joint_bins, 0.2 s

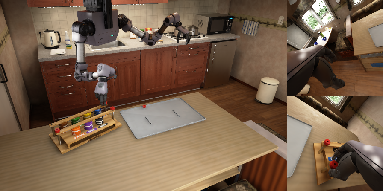R joints -2 10 116 -21 -93 53, 412 -399 962, -1 -2 -100, 56 -83 1, 30, tips 15 24 124, 22 69 125, 5 68 125, -12 42 57, -28 39 52. L joints 34 44 109 45 -101 14, 539 459 1214, 0 0 -100, -100 -1 0, 66, tips 15 -6 125, 24 -88 125, 5 -87 126, -11 -40 66, -27 -38 59. Torso joints 789. Base. Camera 1322 -1231 1673, -51 72 -48, 81 58 1

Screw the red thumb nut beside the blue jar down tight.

106 168 145 191 162 88 87 128 128 128 128 128 128 128 128 128 128 128 129 128 127 130 128 128 128 128 128 128 176 128 128 128 128 128 128 128 128 128 128 128 128 128 128 128 128 128 128 128
